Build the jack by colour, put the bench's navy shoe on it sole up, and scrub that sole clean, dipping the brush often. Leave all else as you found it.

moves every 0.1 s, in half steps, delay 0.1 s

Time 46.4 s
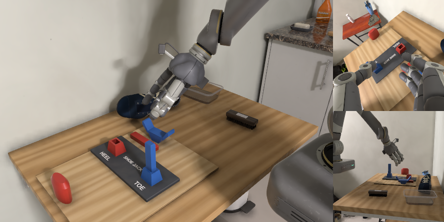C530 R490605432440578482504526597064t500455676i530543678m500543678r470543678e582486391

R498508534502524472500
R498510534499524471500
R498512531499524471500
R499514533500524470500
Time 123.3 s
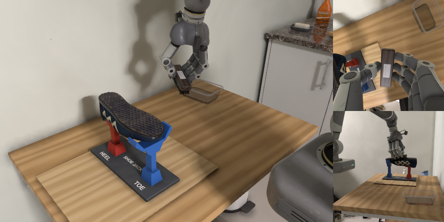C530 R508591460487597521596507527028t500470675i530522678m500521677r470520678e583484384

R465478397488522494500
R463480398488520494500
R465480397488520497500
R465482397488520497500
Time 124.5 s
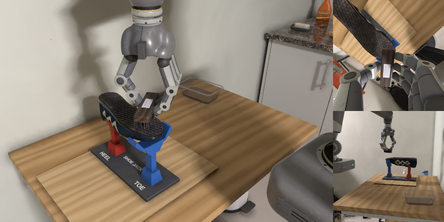C530 R487583397500600501598500482028t500470675i530522678m500521677r470520678e579484377

R497500492
hold
R500498500498500501500
hold
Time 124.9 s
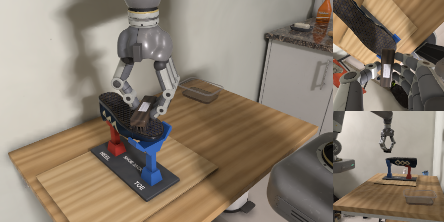C530 R486583396500600500598500481028t500470675i530522678m500521677r470520678e579484377

hold
R519510506505504504500
R540522511510508507500t500522493m500486495r500485494
R550532511514510512500
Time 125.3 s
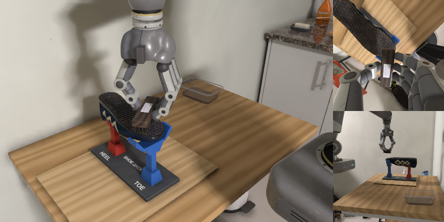C530 R490585397497600504598504479028t500470675i530522678m500521677r470520678e584483375

R545540511514510512500
R530546508511508509500
R515544504506504505500
R506532501
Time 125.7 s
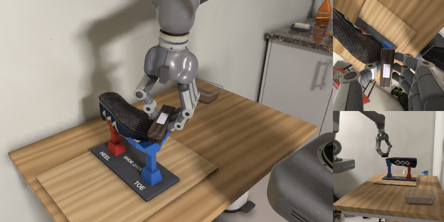C530 R497595399490599512596513474028t500470675i530522678m500521677r470520677e591483372

R496514505
R468500531499500498500
R433492561496500495500e427510546
R411492582489500491500
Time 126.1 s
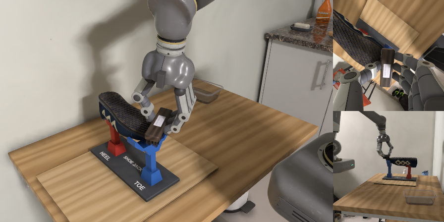C530 R491595405491599512596511474028t500470675i530522678m500521677r470520677e584483376

R404492592485500489500
R412498589489500491500
R432498570
R491494511500502500500
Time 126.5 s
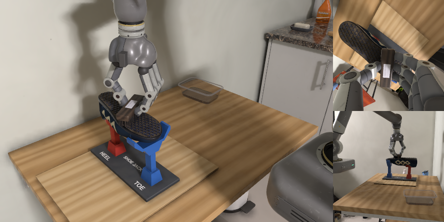C530 R473593422498600503596503473028t500469675i530522678m500521677r470520677e563490391

R552490452
R584494419508500507500
R586504418517500513500
R562510442514500509500
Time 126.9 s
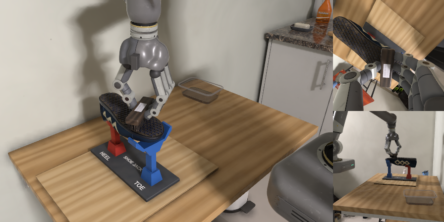C530 R487593408492599509596510473028t500469675i530522678m500521677r470520677e580484379

R535506470
R517508485
R513508488
R515506484
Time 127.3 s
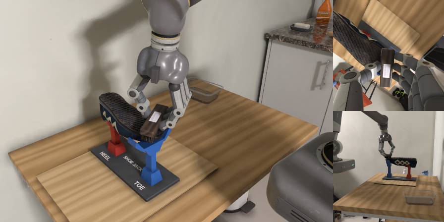C530 R493594403491599512596512473028t500469675i530522678m500521677r470520677e586483374

R515508484
R517508485502500499500
R517508485
R517510485
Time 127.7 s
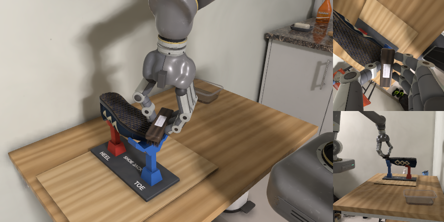C530 R497595400491599513596513473028t500469675i530522678m500521677r470520677e589483372

R514510485500500500500
R515508484e513500483
R503504498e497500490
R466496535
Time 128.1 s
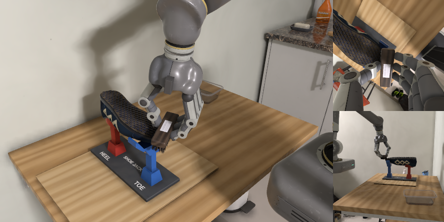C530 R499596398490599513595513473028t500469675i530522678m500521677r470520677e591483370

R426488569496500498500
R411488585489500491500e408520592
R412494586483500487500
R413498584489500491500
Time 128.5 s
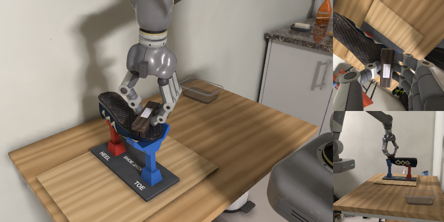C530 R482594413496600506596506473028t500469675i530522678m500521677r470520677e574487387

R421498582t500523492r500487495
R479494525499500498500
R544490458
R583492420506500505500e583462430
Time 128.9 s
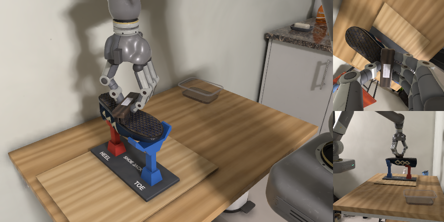C530 R477593418498600502596502473028t500469675i530522678m500521677r470520677e569489392

R587502416517500513500e600462410
R585520420515500511500
R584530419509500506500
R542520462
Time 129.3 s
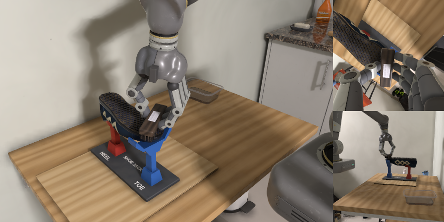C530 R496595400490599513596513474028t500469675i530522678m500521677r470520677e589483371

R472500530
R419490576491500494500
R406490588483500487500e396524595
R409496589483500487500e391536585
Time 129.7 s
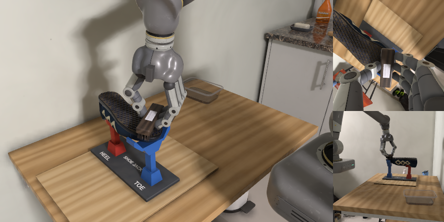C530 R485594411494600507596508473028t500470675i530522678m500521677r470520677e577485383

R407500590
R444498558498500497500
R514492492499500498500
R566492437504500502500
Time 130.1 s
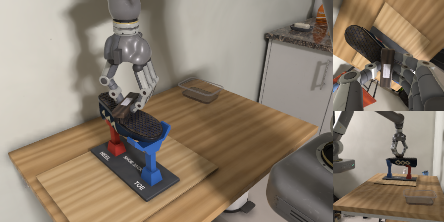C530 R475593420498600502596502473028t500469675i530522678m500521677r470520677e566490391

R586498418514500509500
R582508423517502513500
R562514445510502507500
R542516462
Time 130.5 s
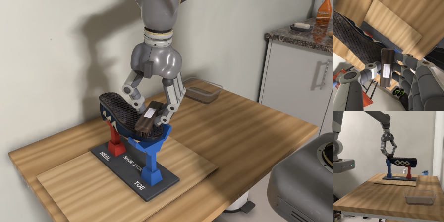C530 R492594404490599512595513473028t500469675i530522678m500521677r470520677e585483375

R532516469502498499500
R534514468
R530514473500500500500
R485504513
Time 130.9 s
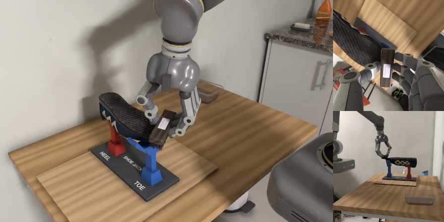C530 R499596398489599513595514474028t500469675i530522677m500521677r470520677e592483370

R438490558498500497500
R413488584491500491500
R409492589483500487500
R412496589486500491500e399538596
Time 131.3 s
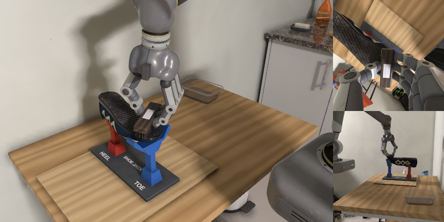C530 R483594412495600507596507473028t500470675i530522678m500521677r470520677e575486384

R413500588494500495500
R464496539
R534490468499500498500
R577492426505500504500
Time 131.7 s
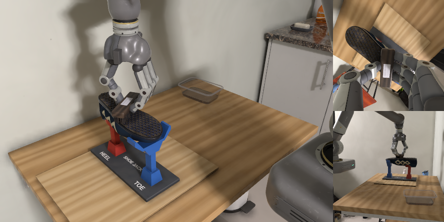C530 R477593419499600503596502473028t500469675i530522678m500521677r470520677e568489391

R585500420514500512500
R585516420517500513500
R586528418510500507500
R554524448504500502500
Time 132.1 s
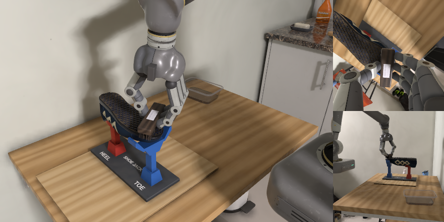C530 R495595401490599513596513474028t500470675i530522678m500521677r470520677e589483372

R485504516
R428490567495500494500
R409490586486500488500
R410494590483500487500e389532589
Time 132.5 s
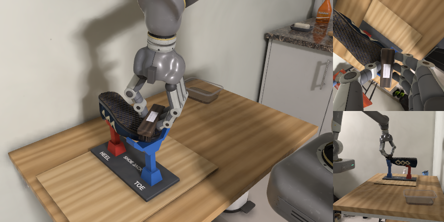C530 R486594410493599509596509474028t500470675i530522678m500521677r470520677e578485382

R410498590490500493500e399538576
R422500577e422536557
R459502545500502500500t500524492i500487495r500487496
R487504517
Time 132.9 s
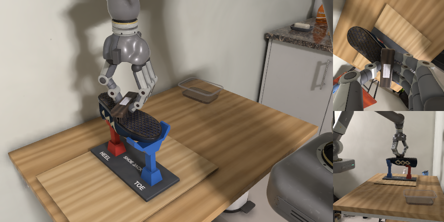C530 R471593424497600504596503473028t500470675i530522677m500521677r470520677e562491394

hold
hold
hold
R504478509503498500500
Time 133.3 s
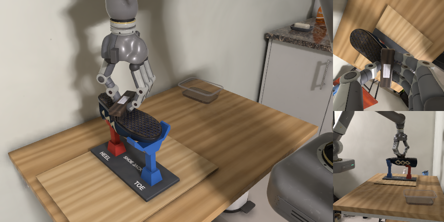C530 R471593424497600504596504473028t500470675i530522677m500521677r470520677e562492394

R513456518503494500500
R538456539507486502500
R560470562512478503500
R574478575514474505500
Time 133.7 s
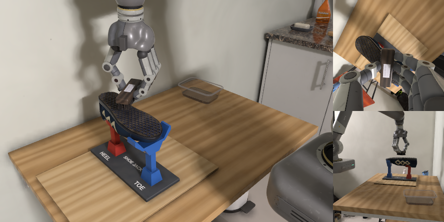C530 R478585433494599509598507483028t500469675i530521677m500521677r470520677e570488390

R575484576514472505500
R575488576515472504500
R574490577515472504500
R570498583514472505500
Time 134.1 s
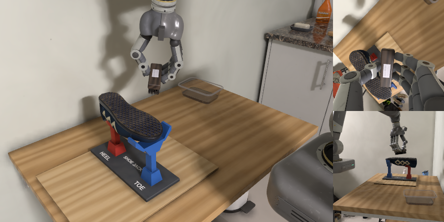C530 R495582450487597518599512506028t500469675i530521677m500521677r470520677e582485385

R565506586514474505500
R560514590514474502500
R556518590514474502500
R550524592514476502500
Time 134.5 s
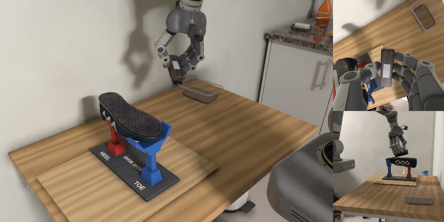C530 R508585470480595524595513527028t500469675i530521677m500521677r470520677e585484386

R548530593513476501500
R544534594513476501500
R540536595511478502500
R538538596511478502500
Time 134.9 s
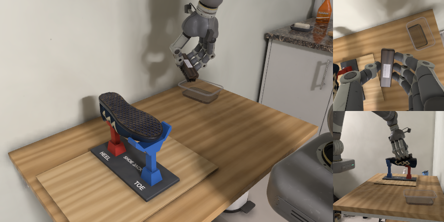C530 R518592491474592528589511545028t500469675i530521677m500521677r470520677e584486396

R537540594511478502500
R534544594513478501500
R530546592513480501500e512532581
R526546593511480502500
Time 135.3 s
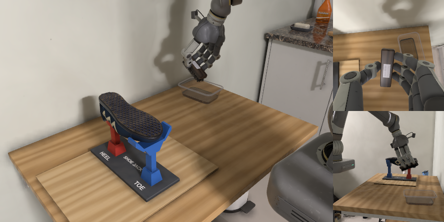C530 R525602512469590531580506560028t500469675i530521677m500521677r470520677e585492412

R527546594511480502500
R524546591510480500500
R521544583510482500500
R518536569508486501500
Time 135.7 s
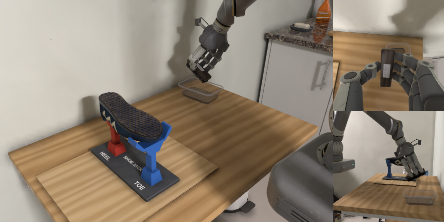C530 R531612532465588533570501571028t500469675i530521677m500521677r470520677e589502430

R512524551506490501500
R504512526
hold
R498498497501500502500
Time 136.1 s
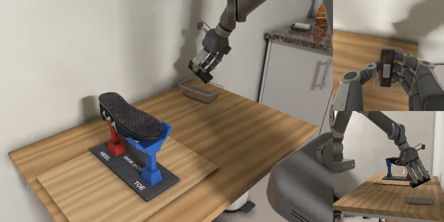C530 R533615539463587533567500575028t500469675i530521677m500521677r470520677e591507436

hold
hold
R498522501
R500546500
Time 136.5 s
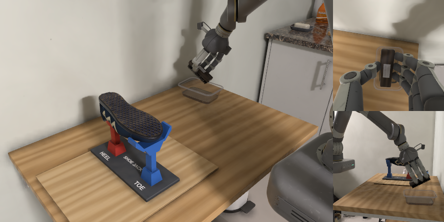C530 R533617539463587533566500575028t500469675i530521677m500521677r470520677e591508436

R501564502
R501568502
R500558500
R499544498
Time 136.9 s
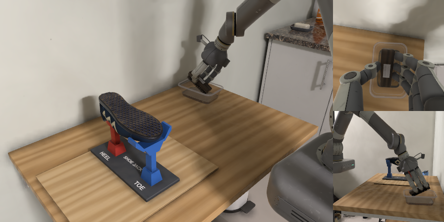C530 R533631539463587533566500575028t500469675i530521677m500521677r470520677e592513442

R500522497
R502506499
hold
hold
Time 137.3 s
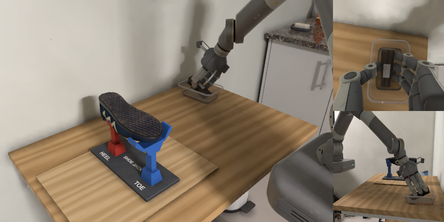C530 R533634539463587533567500575028t500469675i530521677m500521677r470520677e592515444

R500474500
R499444496
R495418484499502498500
R490412470496506498500
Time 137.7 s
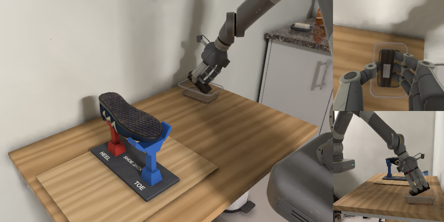C530 R533623537463587533567500574028t500469675i530521677m500521677r470520677e591509438

R479424444493512498500
R471442417490518497500e472446424
R466452406489520495500
R468458402489520495500
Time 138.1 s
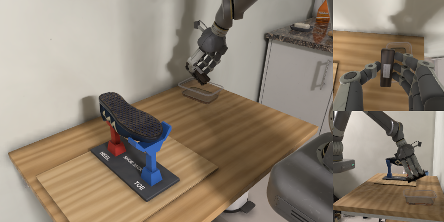C530 R528609521469589532575503566028t500469675i530521677m500521677r470520677e585497422

R467462400489520495500
R467466400489520495500
R464468400488520497500
R466470399486520495500
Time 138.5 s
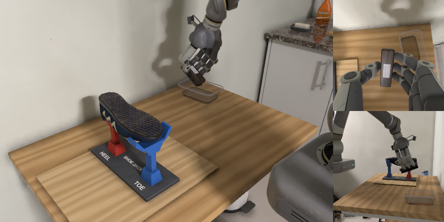C530 R520601500475592530585506553028t500469675i530521677m500521677r470520677e581490404

R466472399488520494500
R466472399489520495500
R466474399488520497500
R465474397486520495500
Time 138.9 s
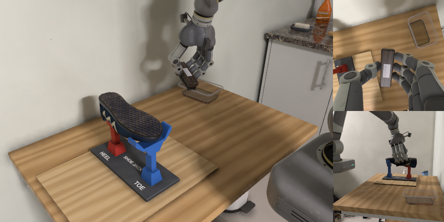C530 R513595477482595525592507539028t500469675i530521677m500521677r470520677e582486391

R465474397486522495500
R465476397488522497500
R465478397489520495500
R465478397488520494500
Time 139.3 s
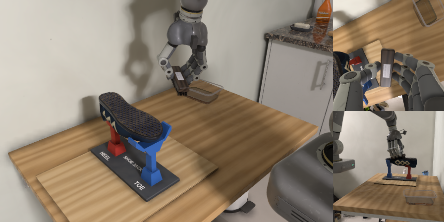C530 R506590455488597520597507523028t500469675i530521677m500521677r470520677e584484383

R465478397486520495500
R465480397488520497500
R465482397488522497500
R463484396488522497500
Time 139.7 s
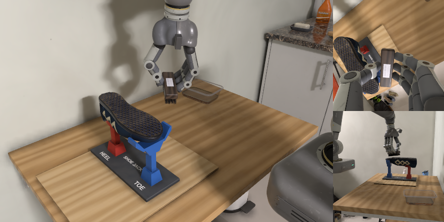C530 R498585432494599513600505506028t500469675i530521677m500521677r470520677e585484379

R463486396488520497500
R466490399486520495500
R467496400486520495500
R467498408488518497500
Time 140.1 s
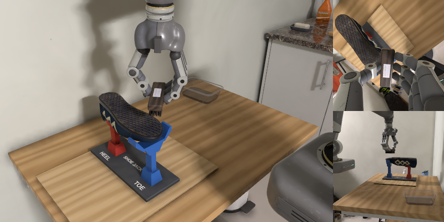C530 R491583410499600505600502490028t500469675i530521677m500521677r470520677e582484378

R473498423492516499500
R482500444494512499500
R492502471494506499500
R497500492
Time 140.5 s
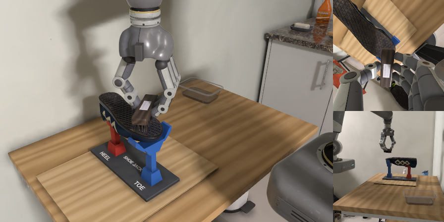C530 R487583397500600500598500481028t500469675i530521677m500521677r470520677e579484378

hold
hold
R520508503505504504500
R536520506511510509500
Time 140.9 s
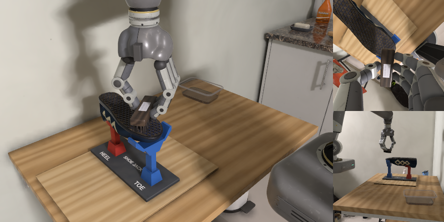C530 R488584397499600501598501480028t500469675i530521677m500521677r470520677e581484377

R548530505514514512500
R545536504514514512500
R528528504510508507500
R511516502
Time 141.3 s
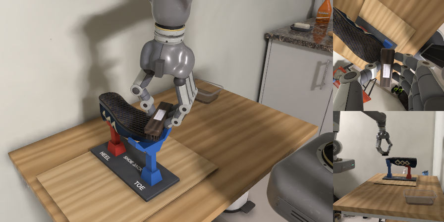C530 R496590398492599511595511472028t500469675i530521677m500521677r470520677e591483371

R503510500
R500510500500500500500
R502510499
R502508499
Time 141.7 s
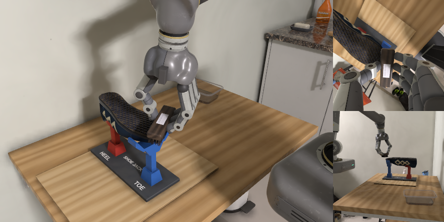C530 R497593398491599512595512472028t500469675i530521677m500521677r470520677e590483372

R503508500501500502500
R503508500e499500488
R503508500503502500500e495500486
R501512502e493500488
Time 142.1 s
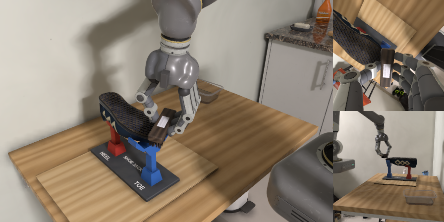C530 R497594398491599513595513472028t500469675i530521677m500521677r470520677e590483370

R503516500e492502489
R503516500e493502490
R500512500e492500493
R497508502i500488496m500487496r500488496e493500500
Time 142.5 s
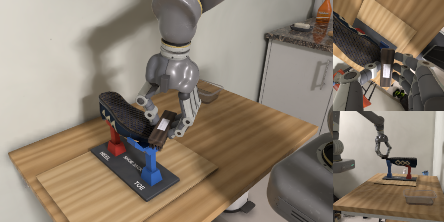C530 R497596398491599514595513471028t500470675i530521677m500521677r470520677e589483368

R495504506
R493502508
R493502508
R493500508
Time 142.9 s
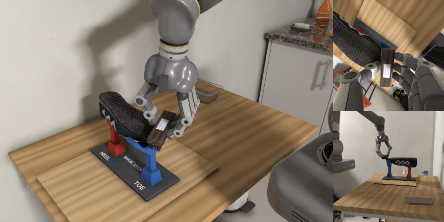C530 R496596399491599513595513471028t500470675i530522677m500521678r470521678e588483370

R491494509498500501500e494500492
R491492509500500503500e491500474
R491494509e487502465
R492498506500500500500e480504463
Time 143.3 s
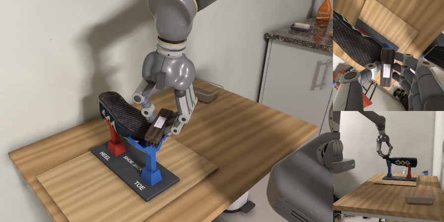C530 R495595401490599513595513471028t500470675i530522677m500521678r470521678e587483367

R491506509e472506466
R493508508499500498500
R493504508
R493504508
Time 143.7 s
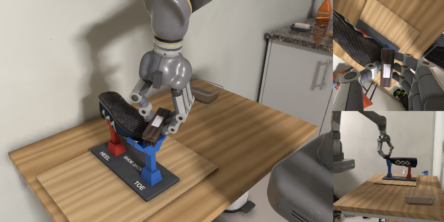C530 R493595402491599512595513471028t500470675i530522678m500521678r470521678e583484363

R493502508e489504495
R493502508e489504498
R493502510e486504495
R493502510500500500500e486504491
